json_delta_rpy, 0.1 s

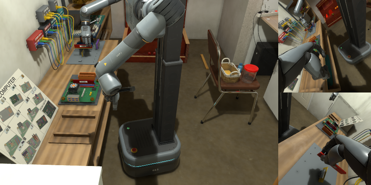R 363 -411 116, -1 0 -100, 18 98 0, 1, tips 17 38 122, 24 56 124, 6 54 124, -13 42 57. L 287 380 156, 0 0 -100, 1 100 0, 16, tips 17 -24 108, 26 -69 109, 6 -44 75, -13 -40 66. Base. Camera 366 1248 872, -18 -78 -60, -97 23 0

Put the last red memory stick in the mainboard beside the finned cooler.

{"right": {"position": {"x": -0.2, "y": 23.1, "z": -0.1}, "rotation": {"roll": 0.3, "pitch": 0.2, "yaw": 0.0}}}
